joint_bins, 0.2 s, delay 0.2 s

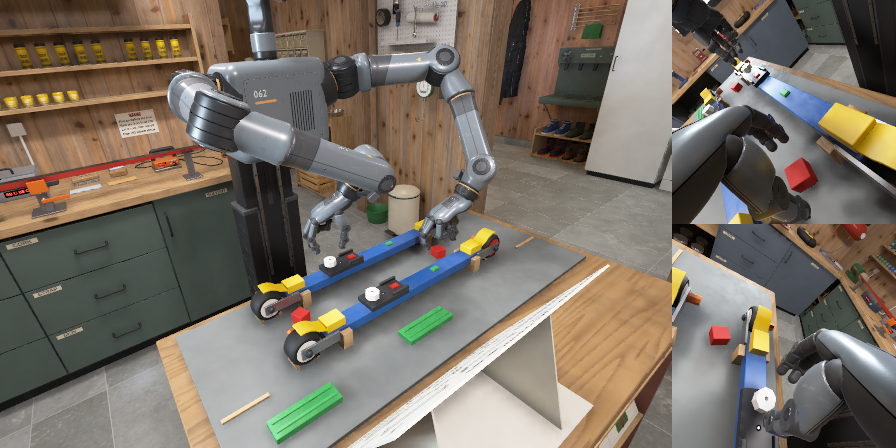R joints 85 30 -99 94 -80 97 17, 355 -47 132, -2 2 -100, -49 -87 0, 46, tips 17 15 123, 26 78 125, 6 78 125, -13 40 67. L joints 76 75 -123 89 -23 48 53, 442 267 64, 0 0 -100, 28 96 0, 73, tips 17 -2 124, 28 -91 125, 6 -92 125, -13 -40 66. Torso joints 787. Base. Camera 1001 -462 576, -74 50 -45, 59 81 -6

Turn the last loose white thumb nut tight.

127 124 126 125 125 128 128 123 128 128 128 128 128 128 128 128 128 128 128 128 128 128 128 128 128 128 128 195 128 128 128 128 128 128 128 128 128 128 128 128 128 128 128 128
